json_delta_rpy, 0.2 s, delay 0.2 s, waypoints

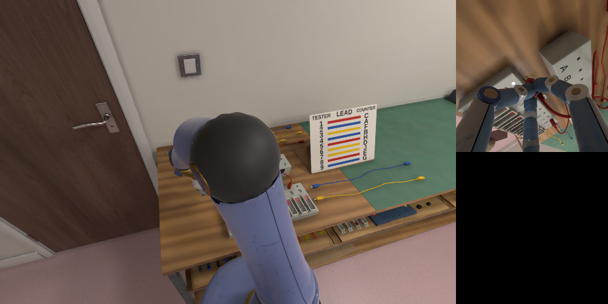R 462 59 907, 22 -33 -92, 46 -79 40, 2, tips 0 -4 142, 12 4 145, -11 4 145. Base. Head -15 44. Camera 19 130 1509, 70 -19 -69, -26 -97 0

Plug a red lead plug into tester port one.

{"arm": {"position": {"x": -38.0, "y": -33.2, "z": -24.0}, "rotation": {"roll": -11.5, "pitch": -4.6, "yaw": 6.2}, "grip": 0.11, "thumb": {"thumb_x": 0.0, "thumb_y": 10.8, "thumb_z": -6.9}, "index": {"index_x": -30.0, "index_y": -10.1, "index_z": -22.0}, "middle": {"middle_x": 29.9, "middle_y": -10.3, "middle_z": -22.0}}, "base": {"forward": 0.2, "left": 0.0, "turn_left": 0.0}}
